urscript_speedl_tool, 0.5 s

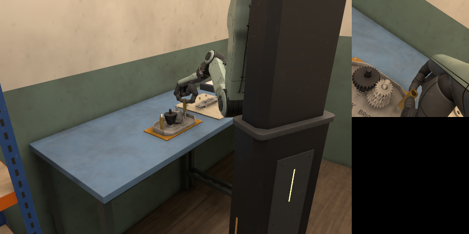R 32 505 1309, -11 99 -7, -80 -4 60, 4, tips 22 40 128, 24 71 130, 8 54 76, -13 52 68. Base. Camera 593, -1 40 91, 100 2 0

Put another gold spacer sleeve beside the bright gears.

speedl(in_tool([-0.009, -0.004, 0.069, 0.00, 0.00, 0.00]), a=5)
rq_move(255)
set_thumb([0.000, 0.000, 0.000])
set_index([0.000, 0.000, 0.000])
set_middle([0.000, 0.000, 0.000])
set_ring([0.000, 0.000, 0.000])
set_base([0.000, 0.000, 0.000])
